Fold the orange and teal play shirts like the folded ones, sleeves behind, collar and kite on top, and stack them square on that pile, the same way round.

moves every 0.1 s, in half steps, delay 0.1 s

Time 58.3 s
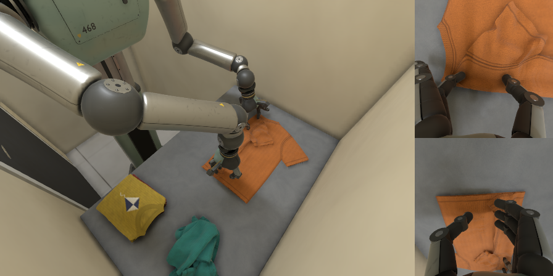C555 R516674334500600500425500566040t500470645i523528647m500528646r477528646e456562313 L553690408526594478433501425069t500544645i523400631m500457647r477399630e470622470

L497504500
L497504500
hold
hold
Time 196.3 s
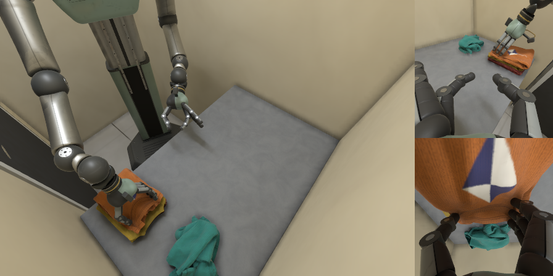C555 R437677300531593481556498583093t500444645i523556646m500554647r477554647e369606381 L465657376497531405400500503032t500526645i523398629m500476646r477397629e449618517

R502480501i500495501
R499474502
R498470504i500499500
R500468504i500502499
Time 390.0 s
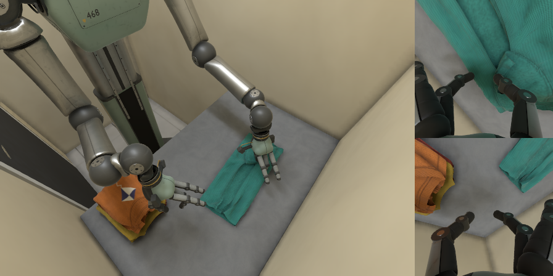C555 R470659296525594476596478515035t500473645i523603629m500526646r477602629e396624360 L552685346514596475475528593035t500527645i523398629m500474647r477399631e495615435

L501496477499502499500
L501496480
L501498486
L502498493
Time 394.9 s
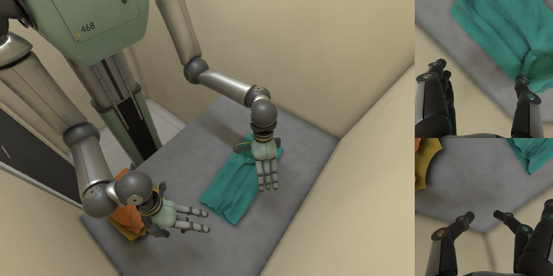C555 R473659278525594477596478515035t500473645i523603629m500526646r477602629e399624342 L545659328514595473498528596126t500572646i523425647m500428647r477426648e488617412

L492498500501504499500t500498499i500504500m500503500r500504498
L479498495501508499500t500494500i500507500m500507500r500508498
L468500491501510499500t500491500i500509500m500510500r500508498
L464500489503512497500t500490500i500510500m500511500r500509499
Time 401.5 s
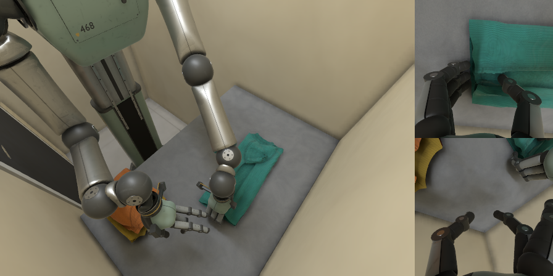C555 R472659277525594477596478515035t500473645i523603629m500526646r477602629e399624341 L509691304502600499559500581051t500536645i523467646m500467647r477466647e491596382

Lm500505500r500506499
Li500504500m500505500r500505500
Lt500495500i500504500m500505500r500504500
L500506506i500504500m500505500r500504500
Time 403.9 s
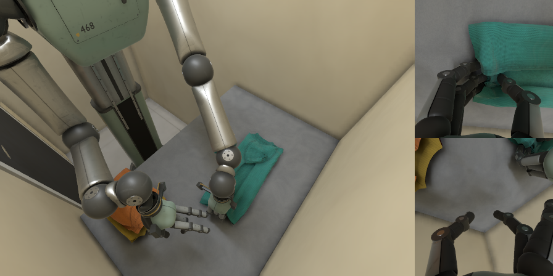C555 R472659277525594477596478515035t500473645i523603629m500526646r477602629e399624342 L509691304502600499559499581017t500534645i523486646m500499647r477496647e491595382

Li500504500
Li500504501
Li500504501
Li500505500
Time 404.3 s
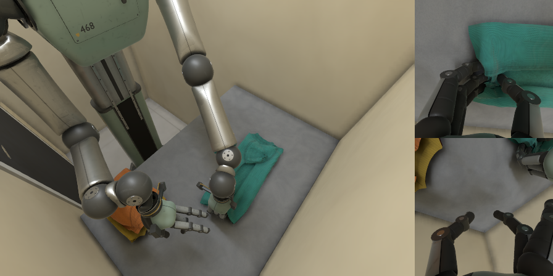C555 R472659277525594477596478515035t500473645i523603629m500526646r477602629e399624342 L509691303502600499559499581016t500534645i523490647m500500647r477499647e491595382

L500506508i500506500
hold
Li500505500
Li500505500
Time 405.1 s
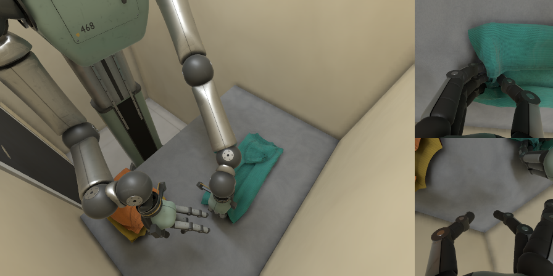C555 R472659277525594477596478515035t500473645i523603629m500526646r477602629e399624342 L509691304503600499559499581011t500532644i523499645m500503645r477502645e491596382

Lt500487497i500505498
L497504503t500490498i500504499
L497504503
Li500503500
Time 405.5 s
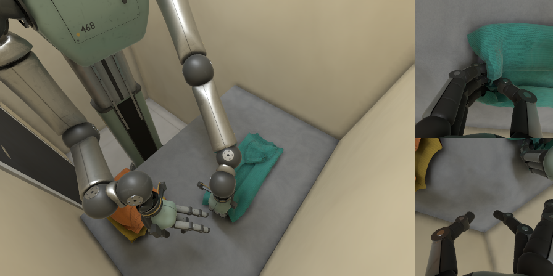C555 R472659277525594477596478515035t500473645i523603629m500526646r477602629e399624342 L509692304503600499559499581002t500524643i523504643m500504644r477507643e491596383

L497506503t500491498
hold
L497504503
hold
Li500501499
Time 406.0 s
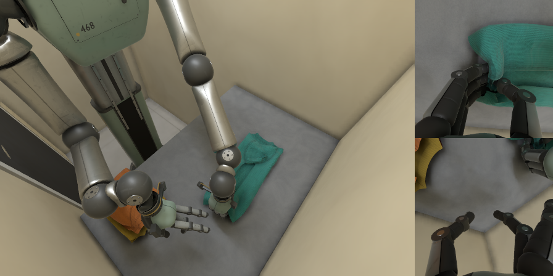C555 R472659277525594476596478515035t500473645i523603629m500526646r477602629e399624341 L509692304503600500559499581001t500523643i523506644m500504645r477507643e491595382

hold
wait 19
L498494507
L501486513497500500500
L508478517i500501500
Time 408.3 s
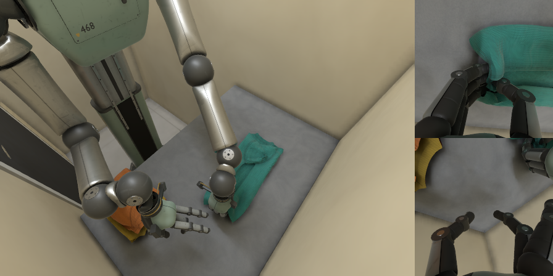C555 R472660277525594477596478515035t500473645i523603629m500526646r477602629e399624342 L509691305503600499559499581001t500521643i523506643m500503645r477507643e491596383

L510472520496500498500t500493498
L513470523
L513472526497500500500
L514472525497500500500
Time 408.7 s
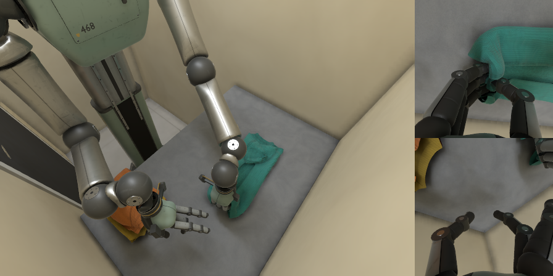C555 R472659277525594477596478515035t500473645i523603629m500526646r477602629e399624342 L512686308504600497559500581000t500520643i523507643m500502645r477507643e493603391

L516474526497500500500
L516474526499500499500
L516474526499500499500
L517476525
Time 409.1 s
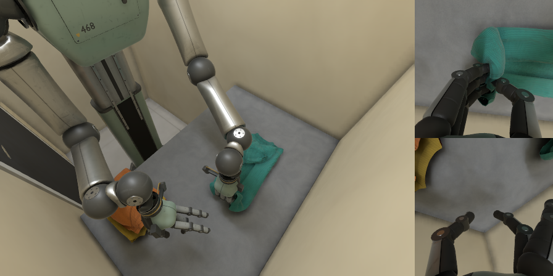C555 R472660277525594477596478515035t500473645i523603629m500526646r477602629e399624342 L515680313504600495559502581000t500520643i523507643m500502645r477507643e493608398

L516480524499500499500
L513484521
L510486520499500499500
hold
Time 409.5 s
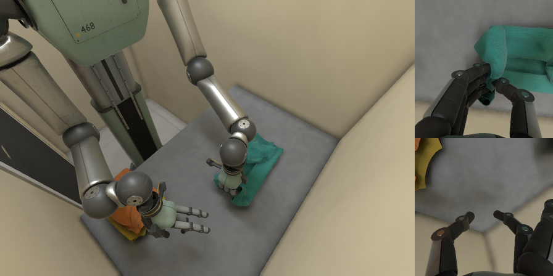C555 R472660277525594477596478515035t500473645i523603629m500526646r477602629e399624342 L519676318505600494559502581000t500520643i523507643m500502645r477507643e492610401

hold
L500498503
hold
hold
hold
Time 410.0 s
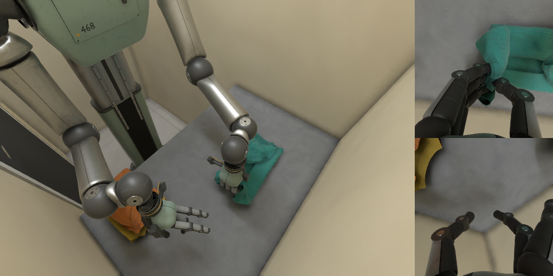C555 R472660277525594477596478515035t500473645i523603629m500526646r477602629e399624342 L519676319506600493559502581000t500520643i523507643m500502645r477507643e491611402

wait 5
L499498501e520486493
Le535478488
Le542474487
Le540472488
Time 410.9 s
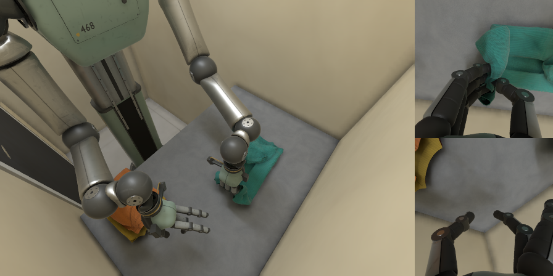C555 R472660277525594477596478515035t500473645i523603629m500526646r477602629e399624342 L519676319506600493559502581000t500520643i523507643m500502645r477507643e495609401

Le540470488
Le542468490
Le542466490
Le539466489
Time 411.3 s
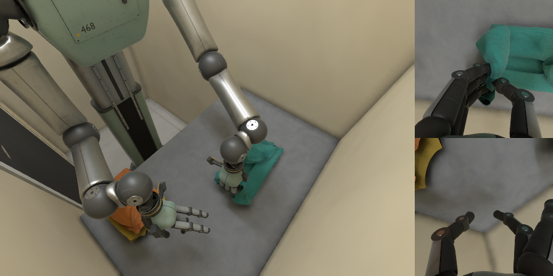C555 R472660277525594477596478515035t500473645i523603629m500526646r477602629e399624342 L519676319506600493559502581000t500520643i523507643m500502645r477507643e503604399

Le536466489
Le535464491
L499496501499500501500e533464489
Le530464489
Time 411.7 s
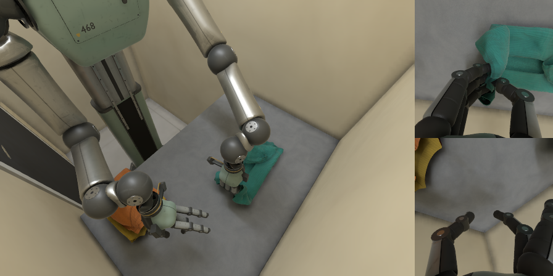C555 R473659277525594476596478515035t500473645i523603629m500526646r477602629e399624342 L520676319506600493559502581000t500520643i523507643m500502645r477507643e511597398

Le528462486
Le525460486
Le522462486
Le521460484
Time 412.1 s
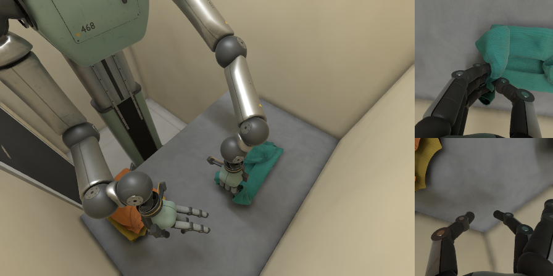C555 R473659277525594476596478515035t500473645i523603629m500526646r477602629e399624342 L519676319506600493559502581000t500520643i523507643m500502645r477507643e517589396

Le518460481
Le515460481
L497498503e512460481
Le511458479
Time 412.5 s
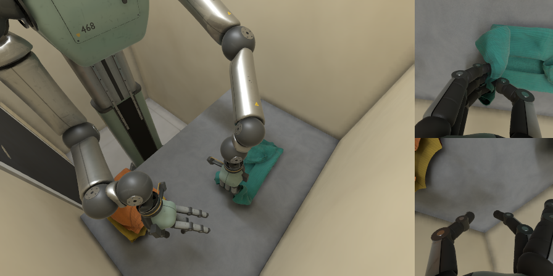C555 R472660277525594477596478515035t500473645i523603629m500526646r477602629e399624342 L519676319506600493559502581000t500520643i523507643m500502645r477507643e522581394

Le507458478
L501494504e508462485
L506482513e516468497
L513470521501500501500e522470510
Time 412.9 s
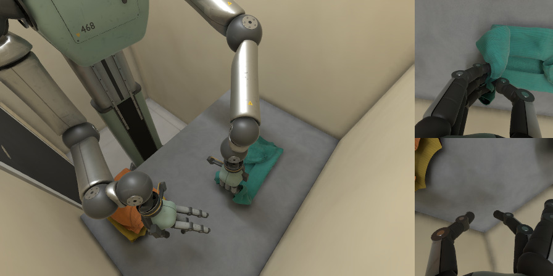C555 R472660277525594477596478515035t500473645i523603629m500526646r477602629e399624342 L520675319506600493559502581000t500520643i523507643m500502645r477507643e524572390

L517464525
L518464529
L520464531501500499500
L522464531
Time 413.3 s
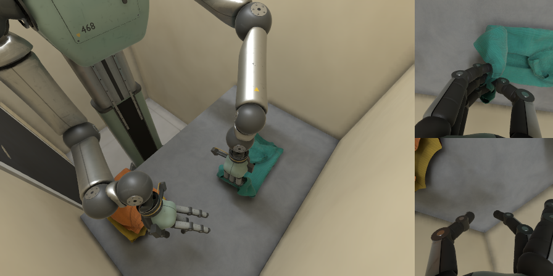C555 R473660277525594477596478515035t500473645i523603629m500526646r477602629e399624342 L524668324505600493559502581000t500520643i523507643m500502645r477507643e530566395

L524468532
L524476535501500499500
L526480538
L528486540500500500500
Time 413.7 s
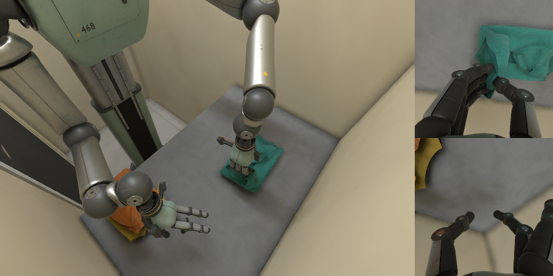C555 R473660277525594477596478515035t500473645i523603629m500526646r477602629e399624342 L529662331507600494559501581000t500520643i523507643m500502645r477507643e536562402

L529492541496500504500
L529498541492500509500
L527504543489500512500
L527508543487500512500
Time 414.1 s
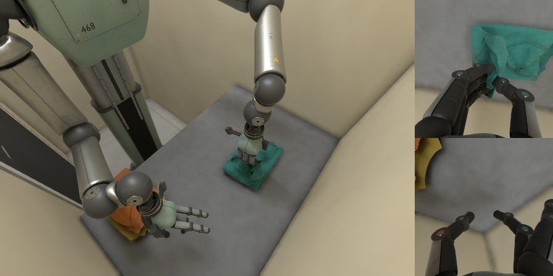C555 R473660277525594477596478515035t500473645i523603629m500526646r477602629e399624342 L535661340502600490558507581000t500520643i523507643m500502645r477507643e541561413

L527512543485500513500
L529514541485500513500
L528518540487502512500
L525522537488502511500
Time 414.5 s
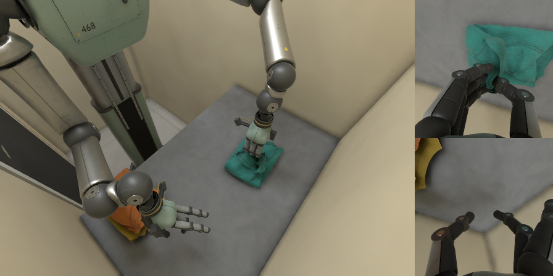C555 R473659278525594476596478515035t500473645i523603629m500526646r477602629e399624342 L542664348493598480557521579000t500520643i523507643m500502645r477507643e545563429

L524524535490500509500
L522526534490500509500
L518526529490500509500
L516520524493500507500
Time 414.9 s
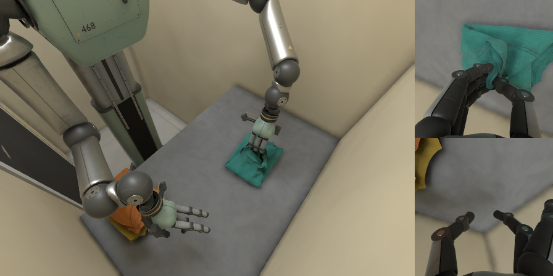C555 R473659277525594476596478515035t500473645i523603629m500526646r477602629e399624342 L547670356485595473556531577000t500520643i523507643m500502645r477507643e545566440

L508510515496500504500
hold
hold
hold
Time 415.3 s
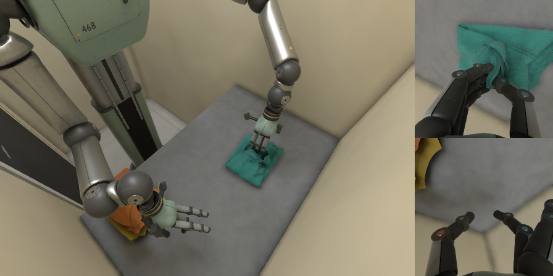C555 R473659278525594476596478515035t500473645i523603629m500526646r477602629e399624342 L549672358482594470555535576000t500520643i523507643m500502645r477507643e545567444

L497498500
hold
L497500497
L496500496
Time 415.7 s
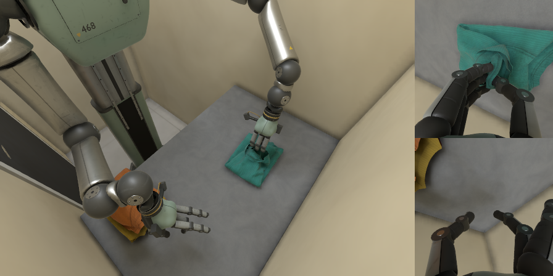C555 R473659278525594476596478515035t500473645i523603629m500526646r477602629e399624342 L549672358482594470555535576000t500520643i523507643m500502645r477507643e545567443

hold
hold
hold
R499498501
R503498503 L503496503 B500498500
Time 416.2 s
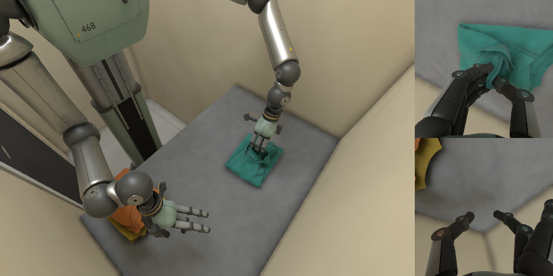C555 R473659278525594476596478515035t500473645i523603629m500526646r477602629e399624342 L548672357482594470555535576000t500520643i523507643m500502645r477507643e545568443

R507498505 L508498506 B498495500
R512498505 L514498506 B496492500
R515498508 L515496508 B495490500
R518498511 L518494511 B495488500
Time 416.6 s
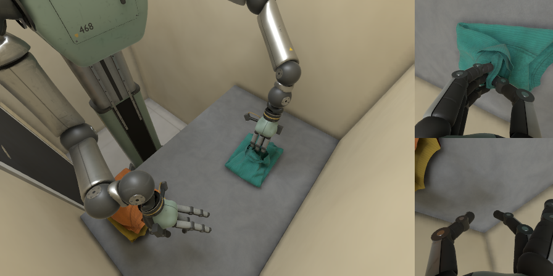C555 R473659278525594476596478515035t500473645i523603629m500526646r477602629e397624340 L549672358482594470555535576000t500520643i523507643m500502645r477507643e543567442

R521498511 L521496511 B495488500
R521498508 L522498510 B495488500
R518498508 L518500508 B496490500
R512498508 L512500508 B497493500
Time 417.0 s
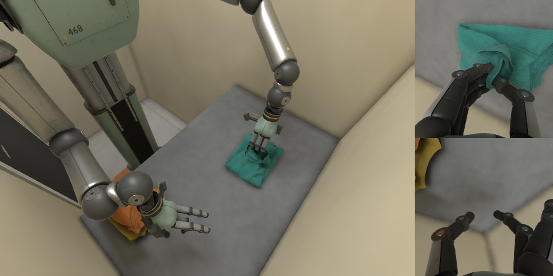C555 R473659277525594476596478515035t500473645i523603629m500526646r477602629e392623335 L548672357482594470555535576000t500520643i523507643m500502645r477507643e538567440

B498496500
R503498503 L503498503
R500498503 L500498503
hold
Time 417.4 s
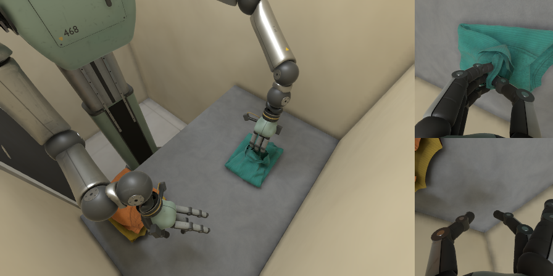C555 R473659277525594476596478515035t500473645i523603629m500526646r477602629e390623333 L548672357482594470555535576000t500520643i523507643m500502645r477507643e536567440

hold
hold
L500500506
L504502510499500501500
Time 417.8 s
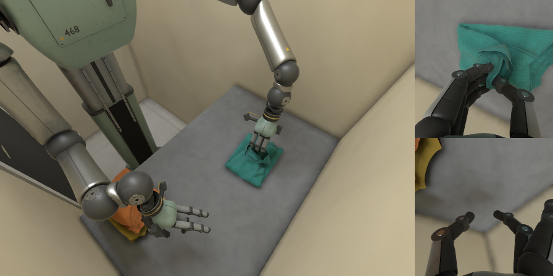C555 R473659277525594476596478515035t500473645i523603629m500526646r477602629e390623333 L548672357482594470555535576000t500520643i523507643m500502645r477507643e536567440

L508506515
L509506516497500500500
L509506516496500501500
L508506517
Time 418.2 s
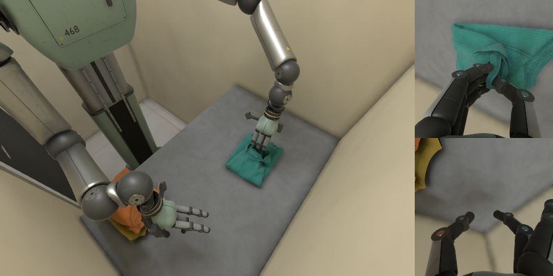C555 R473659277525594476596478515035t500473645i523603629m500526646r477602629e390623333 L551674361482593468554537575000t500520643i523507643m500502645r477507643e536567441

L509508519499500501500
L510508518499500501500
L509508516497500503500
L509506516
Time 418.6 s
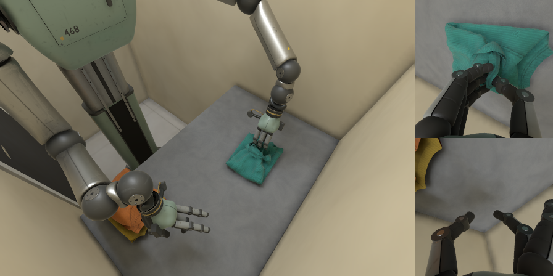C555 R473659278525594476596478515035t500473645i523603629m500526646r477602629e390623333 L553676364480592467554539575000t500520643i523507643m500502645r477507643e536568443

L508504515499500501500
L505504512499500501500
L501502507
hold
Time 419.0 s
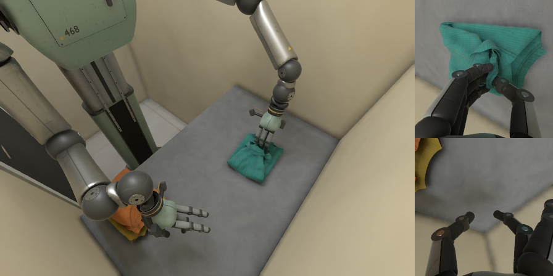C555 R473659278525594476596478515035t500473645i523603629m500526646r477602629e390623333 L555678367479591465553541574000t500520643i523507643m500502645r477507643e535568445

hold
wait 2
L496502501499500499500
L497506503497500500500
L498510504496500501500
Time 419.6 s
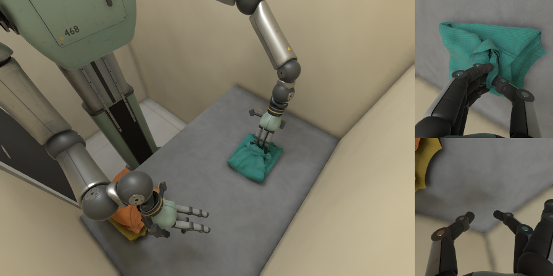C555 R473659277525594476596478515035t500473645i523603629m500526646r477602629e390623333 L555678367479591465553541574000t500520643i523507643m500502645r477507643e535569445

L500510503
L498510504499500501500
L497508503499500501500
L497504503
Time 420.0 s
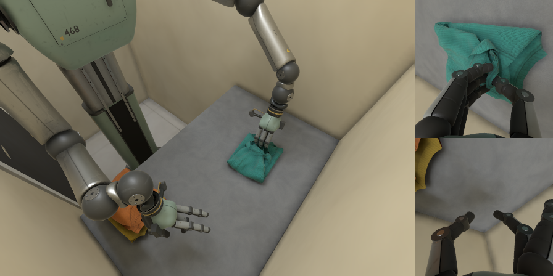C555 R473659278525594476596478515035t500473645i523603629m500526646r477602629e390623333 L555681368478590463553543573000t500520643i523507643m500502645r477507643e535570445

hold
hold
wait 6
L498496504t500495498i500497501m500503498r500497501
Lt500501500i500485503m500490500r500484503
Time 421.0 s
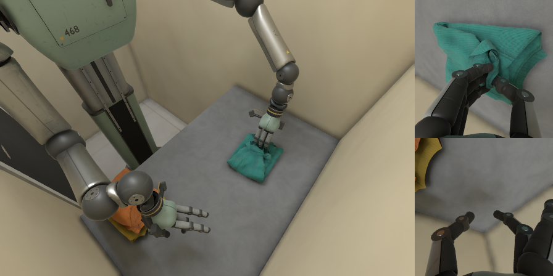C555 R473659278525594476596478515035t500473645i523603629m500526646r477602629e390623333 L555681368478590463553543573000t500520643i523507643m500502645r477507643e535571445

L501496504t500507502i500472504m500476502r500471504
L501498504499502501500t500509503i500469503m500472502r500469503
L501498507t500508502i500478501m500480501
L500496506500500500500m500489500
